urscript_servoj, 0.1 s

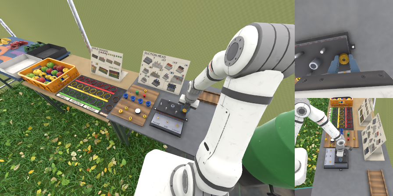R joints -6 24 126 0 30 -161, 473 46 107, 0 0 -100, -21 -98 0, 27. Torso joints 530. Base. Camera -3 172 737, 62 19 -76, 29 -96 0
servoj([-0.1125, 0.4142, 2.1997, -0.0020, 0.5248, -2.8132])
rq_move(192)
set_torso([0.530])
set_base([0.000, 0.000, 0.0000])

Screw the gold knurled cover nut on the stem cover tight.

servoj([-0.1131, 0.4150, 2.1989, -0.0042, 0.5257, -2.3526])
rq_move(255)
set_base([0.000, 0.000, 0.0001])
